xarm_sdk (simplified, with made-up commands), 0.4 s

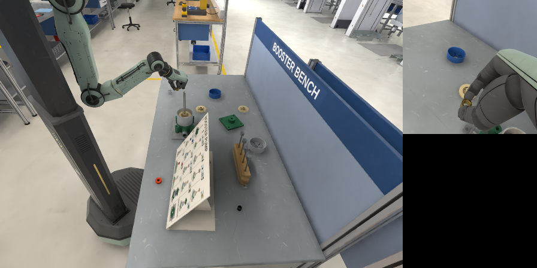R 456 -134 203, 16 27 -95, 90 -45 2, 3, tips 21 41 149, 22 72 150, 8 54 76, -14 51 68. Base. Camera -272 -892 808, 58 44 -68, 64 -77 4
arm.set_servo_cartesian([456.5, -134.1, 203.1, 178.7, -18.3, 64.0])
arm.set_gripper_position(25)
arm.move_thumb(20.5, 40.8, 148.5)
arm.move_index(21.7, 72.3, 149.9)
arm.move_middle(8.4, 54.3, 76.1)
arm.move_ring(-13.8, 51.0, 67.9)
base.move(0.0, 0.0, 0.0)

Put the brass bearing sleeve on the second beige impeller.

arm.set_servo_cartesian([416.7, -202.7, 263.3, 178.9, -18.1, 58.2])
arm.set_gripper_position(3)
arm.move_thumb(21.9, 54.8, 144.4)
arm.move_index(23.7, 58.7, 145.7)
arm.move_middle(8.4, 54.3, 76.0)
arm.move_ring(-13.8, 50.5, 68.6)
base.move(0.1, 0.0, 0.0)
